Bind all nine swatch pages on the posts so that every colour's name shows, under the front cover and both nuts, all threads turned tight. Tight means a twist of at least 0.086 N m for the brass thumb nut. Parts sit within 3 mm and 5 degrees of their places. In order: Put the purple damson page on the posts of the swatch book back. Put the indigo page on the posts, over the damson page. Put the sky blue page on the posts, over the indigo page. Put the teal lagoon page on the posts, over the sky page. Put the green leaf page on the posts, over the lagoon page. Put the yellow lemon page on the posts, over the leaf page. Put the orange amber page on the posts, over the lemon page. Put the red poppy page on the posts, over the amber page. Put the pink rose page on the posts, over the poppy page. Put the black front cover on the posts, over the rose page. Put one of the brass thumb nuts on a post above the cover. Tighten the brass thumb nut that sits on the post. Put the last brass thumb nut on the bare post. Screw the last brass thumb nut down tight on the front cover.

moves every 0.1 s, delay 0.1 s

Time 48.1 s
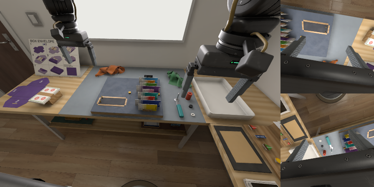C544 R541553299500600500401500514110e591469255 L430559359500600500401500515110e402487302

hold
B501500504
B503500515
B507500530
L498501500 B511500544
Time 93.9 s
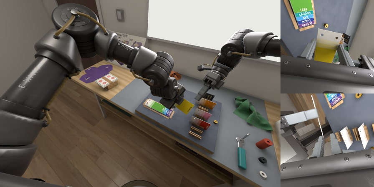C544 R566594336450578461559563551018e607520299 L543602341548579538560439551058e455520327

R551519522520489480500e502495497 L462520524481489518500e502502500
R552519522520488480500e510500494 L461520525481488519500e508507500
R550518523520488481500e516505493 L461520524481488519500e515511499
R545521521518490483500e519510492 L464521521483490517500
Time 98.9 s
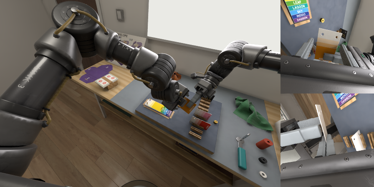C544 R553599329442570457556572542001e615533298 L547598337556572542558430543071e457519326

L501501501
L503502502500500500482
L503502501
L501501500
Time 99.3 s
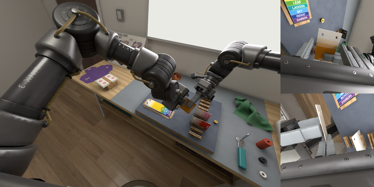C544 R553599329442570457556572542001e615533298 L548599337556572542558430543071e457519326

hold
hold
hold
R499500500500500500517
hold
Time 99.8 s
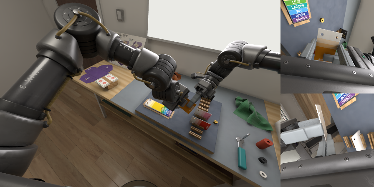C544 R553599329442570457556572542001e615533298 L548599337556572542558430543058e457520326

hold
hold
R501499500
R505494503
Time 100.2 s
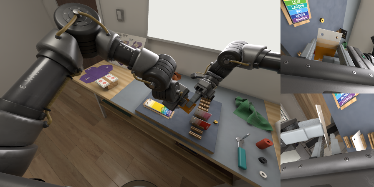C544 R553599329442570457556572542018e615533298 L548599338556572542558430543058e457520327

R510489506 L499500500
R518484508503498497500 L494503504497498502500
R525485506507496494500 L487507509494496505500
R527496497512493488500e504471486 L477513516489493510500
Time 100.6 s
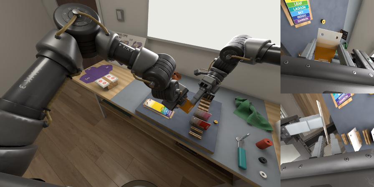C544 R558595331445572458557569545018e613529298 L546600339554574541558433545058e457520327

R526511485517490483500 L469517521485491515500
R525518480519489481500 L463520523482490517500
R525518480520489481500 L461521524481489518500
R524517481520489481500 L460521525481488519500e509504499
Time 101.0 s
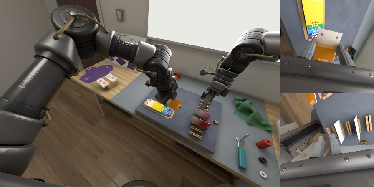C544 R569599326468591472562542566018e618520291 L533607347533590528563457565058e454521328

R523517482519489482500 L460520525481489519500
R522520484518490483500 L463520523483490517500
R518523487515492486500 L469522518485491514500
R510523492509495491500 L481521511491494509500
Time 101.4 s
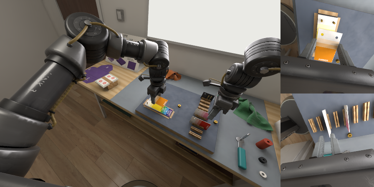C544 R578607319494600495557507582018e624517283 L518616357506600506558491581058e459524328

R505520496 L492518505496497505500
R501512499500499499500 L498512501
hold
hold
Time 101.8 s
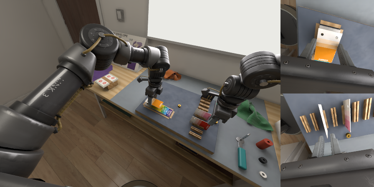C544 R580613317500600500555500584018e626520283 L514622359499600500555500584058e465530327

hold
hold
R500505500 L499503500
R500511500 L499506500
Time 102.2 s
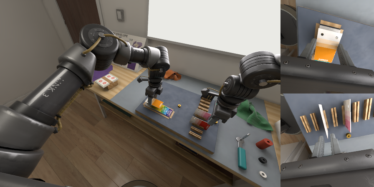C544 R580613318500600500555500584018e626520284 L514622359500600500555500584058e465531328

R500519500 L499509500
R499524500 L500510500
R499522499 L500510500
R500515499 L500508500
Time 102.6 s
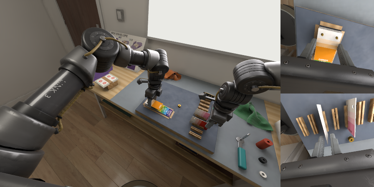C544 R580622317500600500555500584018e626524286 L514626359500600500555500584058e465533328

R500507500 L500504500
R500502500 L500501500
hold
hold
R500500500500500500482 L500500500500500500514
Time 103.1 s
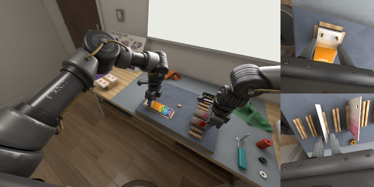C544 R580624317500600500555500584018e626527287 L514628359500600500555500584058e465534329

hold
hold
hold
hold
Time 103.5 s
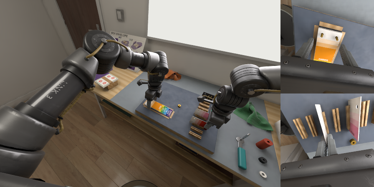C544 R580624317500600500555500584001e626527287 L514628359500600500555500584072e465534329

hold
R500495500e500494498 L500496500
R500488500e499488496 L500489500
R499474500 L502477498502501498500
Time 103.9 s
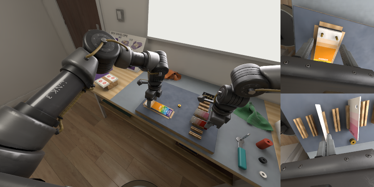C544 R580623317500600500555500584001e625527287 L514627359500600500555500584072e465534328

R498458500500501501500 L507466493504503496500
R493455502496503504500 L514462487508505492500
R485463505491505508500 L524467480513508487500e476473499
R477478509486507513500 L531473475517510484500
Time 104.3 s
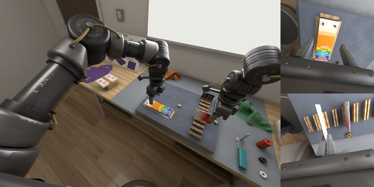C544 R579608318496600496557505582001e625518283 L518613356508599508558489580072e460525328

R471488513482510517500 L535475472519511482500
R469494514480511519500 L535474471519511481500
R468494514480511519500 L535473471518512481500
R468493513481511519500 L534475473517511483500
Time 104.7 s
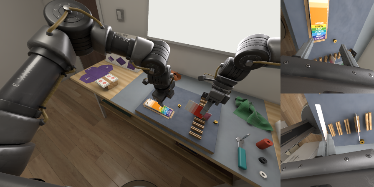C544 R567603323471592474562539568001e621520288 L532603344535588531562454563072e452518327

R468493513481511518500 L533480476516510484500e508496496
R473494512484509516500 L529490484512507488500
R481495509488507512500 L520502497506504494500
R489497505493504507500 L511507504502501498500
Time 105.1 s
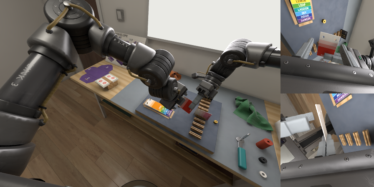C544 R555600328446574459557568546001e616529296 L545596336555573541558431544072e455516326

R495499502 L504505503
hold
hold
R500500500500501500500 L500500500
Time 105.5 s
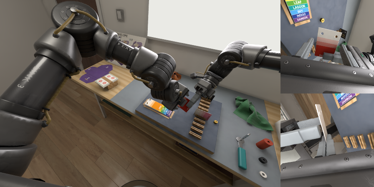C544 R553599329443570457555572542001e615532298 L547598337556572542557430543072e456519326

hold
R500500500500500500500
L500500500
L501502501
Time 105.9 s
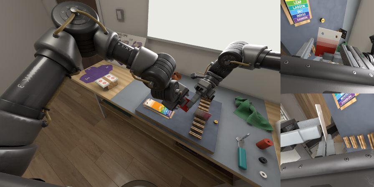C544 R553599329442570457556572542001e615532298 L547598337556572542557430543072e456519326

L503504502500500500482
hold
L501501501
hold
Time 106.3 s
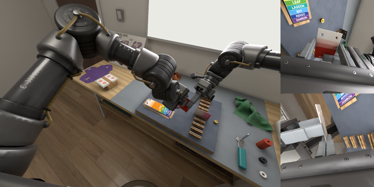C544 R553599329442570457556572542001e615532298 L548599338555572542558431543058e457520327

R500500499500500500517
hold
R500500500
hold
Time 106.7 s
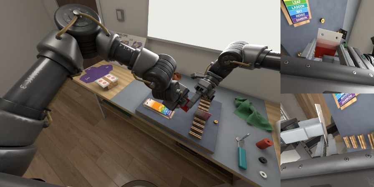C544 R553599329442570457556572542014e615532298 L548599338556572542558430543058e457520327

R500499501
R504494503
R510489506 L499501500
R520484510503498497500 L494503503498499502500
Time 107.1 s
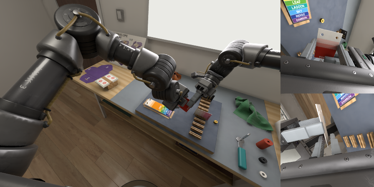C544 R554598330442570457556572542018e614531298 L548599338556572542557430543058e457520327

R529485512507496494500 L488507508494497506500
R532496507512493488500 L477512516489494511500
R533510500516491483500 L468517521485491515500
R534518497519489481500 L463520523482489517500
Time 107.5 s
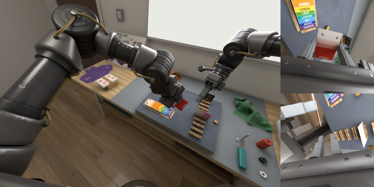C544 R566595333454580463560559554018e611521297 L541603342545581536561442553058e456520327

R535519497520489481500 L461521525481488518500e501503501
R535518498520488481500 L460520525481488518500e508505500
R534517499520489481500e517494483 L460520525482489519500
R529519499518490483500e517502486 L464521521483490517500
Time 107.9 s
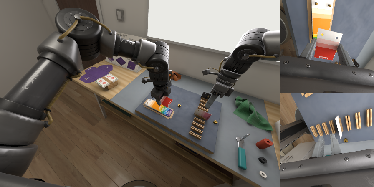C544 R580602332482597483561524576018e616515290 L525612352518597517561475575058e455522328

R524522499515492486500 L470521518485491514500
R516524499509495491500 L481521511490494509500
R507520500 L492518505
R501512500 L497511501
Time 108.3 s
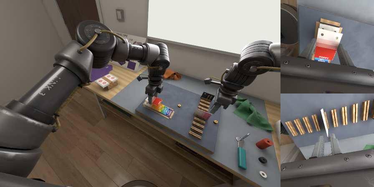C544 R588611332499600500555501584018e622517286 L514620359501600500555500584058e463529328

L499504500
L500500499
hold
hold
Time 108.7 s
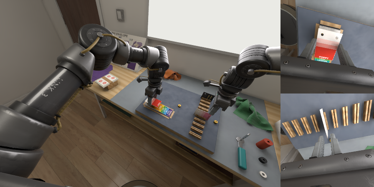C544 R589613332500600500555500584018e622519287 L514622359501600500555500584058e464531328

hold
R499504500 L499503500500500501500
R499511500e503511503 L499506500
R499519500e505519505 L500509500
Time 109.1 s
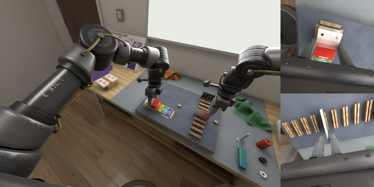C544 R589614332500600500555500584018e622519287 L514623359500600500555500584058e464531328

R500524500e504521506 L500509500
R500521500 L500509500
R500515499 L499507500
R499507499 L499504500
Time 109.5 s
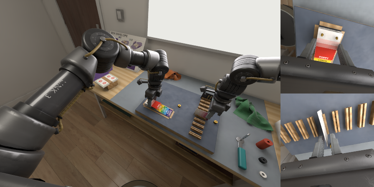C544 R588623332500600500555501583018e623527289 L514627359499600500555500584058e464533328

R500503499501500500500 L500501500
R500500500
hold
hold
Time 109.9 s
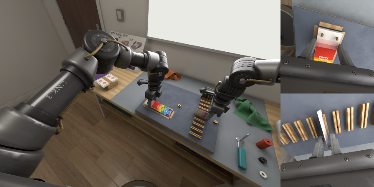C544 R588624332500600501555500583018e624528289 L514627359500600500555500584058e465534329

hold
R500500500500500500482 L500500500500500500514
hold
hold
hold
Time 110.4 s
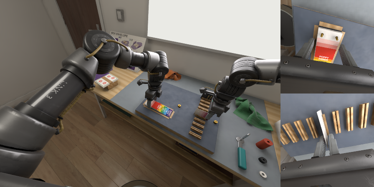C544 R588624332500600501555500584004e624528289 L514627359500600500555500584072e465534328

R500498500 L499498499
R500491500 L499492500
R499481500 L501483499500500499500
R498466500500500500500 L505471496503502497500
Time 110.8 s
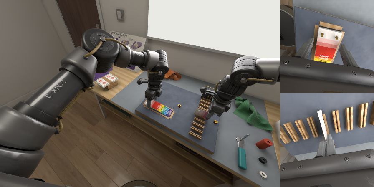C544 R588622332499600500555500584001e624527289 L514625359500600500555500584072e464533328

R496455500498501501500 L510463491506504494500
R486458499493503506500 L519465483511506490500
R474470498488506511500 L528471477515509485500e476476499
R464483499484509515500 L533475473518511482500
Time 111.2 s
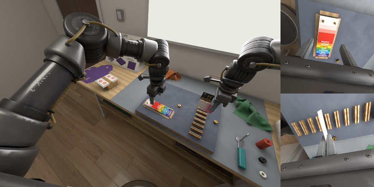C544 R585606332494600494557508582001e623519287 L520612354510599511559485579072e458524328

R459491499481511517500 L535474472519511482500
R456494499480511519500 L536474471519511482500
R455494499480511520500 L536474471518512482500
R457493499481511519500 L533478474516511483500
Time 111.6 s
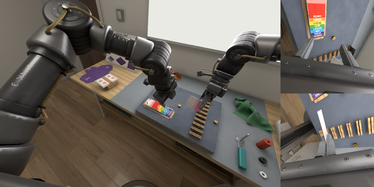C544 R568602331468591472562542566001e617522293 L534601343538587533562450560072e452517327

R460493500482511518500 L531484480515509485500
R469494500486508514500 L524496491509505491500e511506500
R480497500490505509500 L517506501504502496500e510509501
R490498500495503505500 L508507504501501499500e505507501
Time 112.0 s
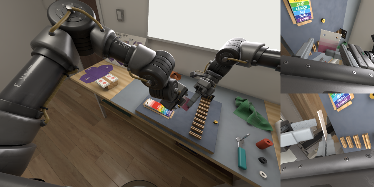C544 R553600331445573458557569545001e613532299 L546597336555572542558431543072e455518326

hold
L499500500
hold
hold
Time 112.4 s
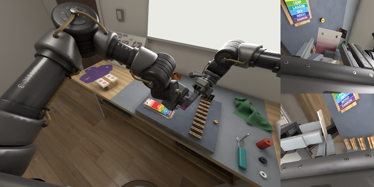C544 R551599331442570458556572542001e613534300 L547598337556572542558430542072e456519327

L502502502
L503504503500500500482
hold
hold
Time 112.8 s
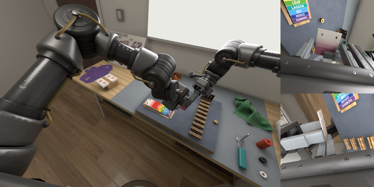C544 R551599331442570458556572542001e613534300 L548599338556572542558430543068e456520327

hold
R499500500500500500517
hold
R500500500 L500500500500500500496
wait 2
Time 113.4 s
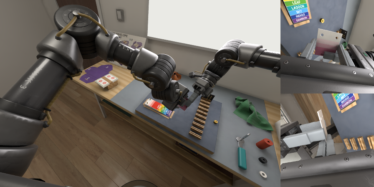C544 R551599331442570458556572542001e613534300 L548599338556572542558430543058e457520327

hold
R500499500
R504494503
R511488508 L499500500
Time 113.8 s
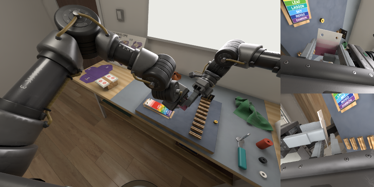C544 R551599331442570458556572542018e613534300 L548599338556572542558430543058e457520327

R524484516502498497500 L494503503497498502500
R536486524506496494500 L487507508494496506500
R547497531512493489500 L477512516489493511500
R556510534517491484500 L468517522485491515500
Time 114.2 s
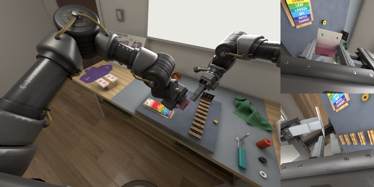C544 R560594337446573459557568546018e605525302 L545600339552575540559434547058e456520327

R561517536520489481500 L463520524482490517500
R564519537521488480500 L461521525481489518500e501503501
R564518538521488480500e497507505 L460521526481488518500
R562518538520489480500e504515504 L461520524482488518500
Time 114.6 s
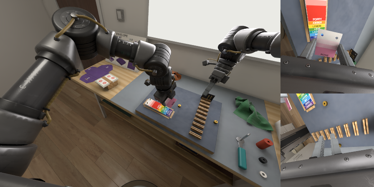C544 R584599351470592474562539568018e596519304 L531608348529592525563462568058e454522328

R556522534518490482500e510521503 L464521522483490517500
R547524529515491485500e514523501 L470522518485491515500
R530524518510495490500e514523501 L481521511491494510500
R514521508505498495500 L492518504496497504500
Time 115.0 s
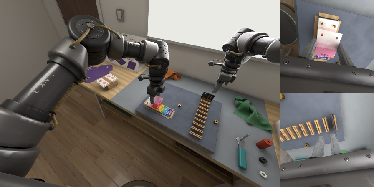C544 R606607365495600496556506583018e599526305 L517617357504600504557495582058e461527328

R503514501 L497511500499500501500
hold
hold
hold
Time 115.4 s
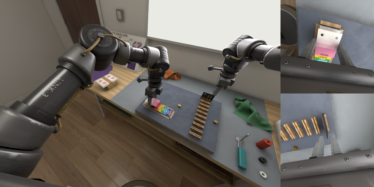C544 R610613367500600500555500584018e602531305 L514622359500600500555500584058e464531328

hold
R500505500 L500504501
R500511500 L500509501
R500519500 L500512500
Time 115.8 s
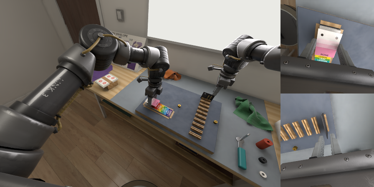C544 R610614367500600500555500584018e602532305 L514623359500600500555500584058e464531328

R501524501 L500511500
R501522500e501517503 L500507500
R501515500e501513502
R500507500e501508501
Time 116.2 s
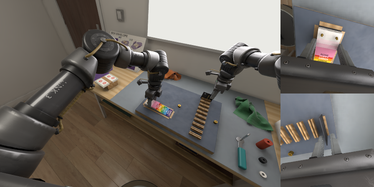C544 R610622367500600500555500584018e602537306 L514627359500600500555500584058e464534328

Re501503500
hold
hold
R500500500
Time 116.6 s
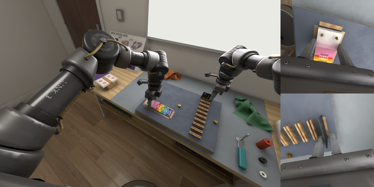C544 R610624368500600500555500584018e603539307 L514627359500600500555500584058e465534329

R500500500500500500482 L500499500500500500514
hold
hold
hold
hold
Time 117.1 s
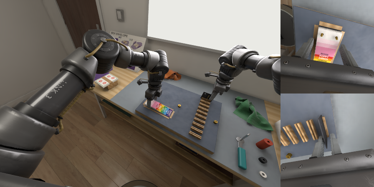C544 R610624368500600500555500584018e602539307 L514627359500600500555500584072e465534328

hold
hold
hold
R501496502 L500498500
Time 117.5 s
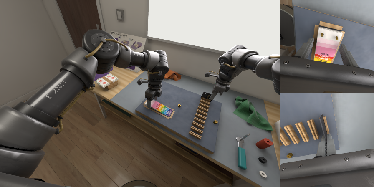C544 R610624367499600500555500584002e603539307 L514626359500600500555500584072e465534329

R501488502 L500492500
R500474501 L501481499501500499500
R499459500 L503469497503501498500
R489455494498502502500 L509466493506503495500
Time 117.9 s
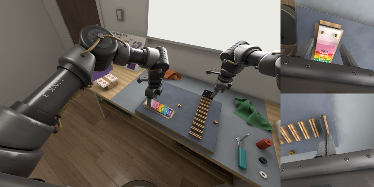C544 R610618367499600500555500584001e602536306 L514621358501600501555499584072e464532328

R473462484493504507500 L517470486510506491500
R458475476488506511500e486478500 L523476481513508487500
R448487470485508514500e490484500 L526479480515510485500
R442494466483509515500e496489498 L528478478516510484500
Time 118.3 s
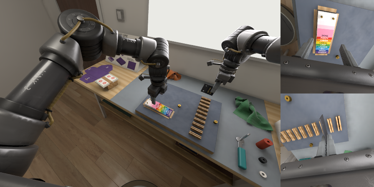C544 R598604361489599490559515579001e599526305 L522610353515598515561479577072e456523328

R439496465483509516500e502494497 L529477477516510484500
R439495464482509517500e507499496 L530477475516510484500
R438494464482510518500e514505495 L529477475516510484500
R441494466483510517500 L528481479515509485500e501495498
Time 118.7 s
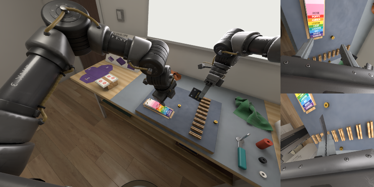C544 R574602347466589470562545564001e599523304 L534601343539586533562449559072e451518328

R445495469484509515500 L527488485513508487500e506501499
R454495475487507513500e520520495 L523497492509506491500
R467497482490505510500 L516505500
R481497490494503506500 L508506504
